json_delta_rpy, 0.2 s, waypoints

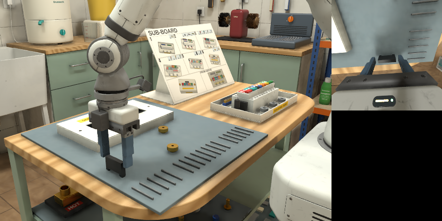R 475 284 49, 0 0 -100, -100 0 0, 66. Base. Camera -10 674 373, 62 -71 -34, -76 -65 -1

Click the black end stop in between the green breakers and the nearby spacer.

{"arm": {"position": {"x": 0.1, "y": 0.1, "z": -13.3}}}
